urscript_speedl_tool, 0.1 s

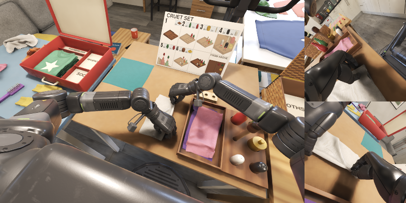R 109 582 380, -5 100 2, -93 -6 37, 0, tips 14 42 125, 22 52 126, 3 50 127, -13 47 122, -28 49 109. L 45 593 212, 4 100 -1, -89 4 45, 22, tips 15 -28 124, 21 -66 125, 4 -66 125, -12 -66 122, -28 -68 110. Base. Head 20 54. Camera 609, -1 83 55, 100 1 0

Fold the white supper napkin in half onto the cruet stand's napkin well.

speedl(in_tool([0.000, 0.000, 0.000, 0.00, 0.00, 0.00]), a=5) # right
rq_move(255) # right
set_thumb([0.000, 0.000, 0.000]) # right
set_index([0.000, 0.000, 0.000]) # right
set_middle([0.000, 0.000, 0.000]) # right
set_ring([0.000, 0.000, 0.000]) # right
set_little([0.000, 0.000, 0.000]) # right
speedl(in_tool([-0.007, 0.020, -0.004, 0.11, 0.05, 0.01]), a=5) # left
rq_move(200) # left
set_thumb([0.000, -0.026, 0.002]) # left
set_index([0.000, 0.000, 0.000]) # left
set_middle([0.000, -0.013, -0.002]) # left
set_ring([0.000, 0.039, 0.001]) # left
set_little([0.009, 0.034, 0.001]) # left
set_base([0.000, 0.000, 0.00])
set_head([0.00, 0.00])
